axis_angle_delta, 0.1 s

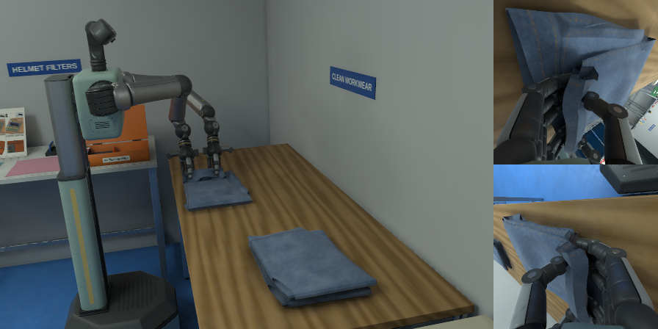R 393 -25 843, 2 -57 -82, -5 82 -57, 11, tips 0 -13 143, 23 8 145, 0 15 147, -23 9 145. L 519 -17 844, -5 -57 -82, 5 -82 57, 10, tips 0 10 143, 23 -11 145, 0 -18 147, -23 -12 145. Base. Camera 257 -2025 1558, 19 93 -32, 98 -22 -5

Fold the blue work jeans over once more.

right position: 0.0 0.2 0.0; rotation: 0.99 0.10 -0.05 0.2; gripper: 0.0; thumb: 0.0 1.6 -0.7; index: 0.0 -0.7 -0.3; middle: 0.0 -1.2 -0.5; ring: 0.0 -0.8 -0.3
left position: 0.0 0.0 0.1; rotation: 1.00 0.06 0.00 0.9; gripper: 0.0; thumb: 0.0 -1.5 -0.8; index: 0.0 0.6 -0.2; middle: 0.0 1.1 -0.4; ring: 0.0 0.7 -0.2
base: 0.0 0.0 0.0
